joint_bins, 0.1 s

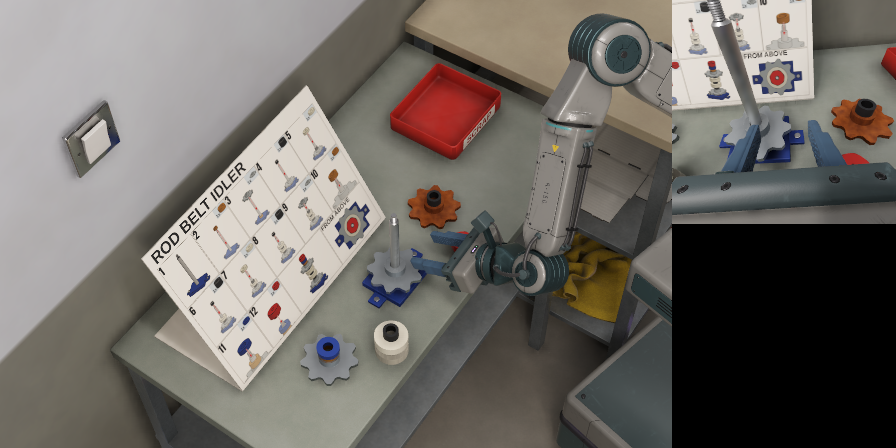R joints -33 51 47 118 -123 81 -38, 399 467 70, 87 24 -43, 27 -96 0, 53. Torso joints 454. Camera -399 1219 1621, 49 -35 -80, -64 -76 -6

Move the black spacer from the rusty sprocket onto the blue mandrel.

139 123 127 140 117 122 131 123 128
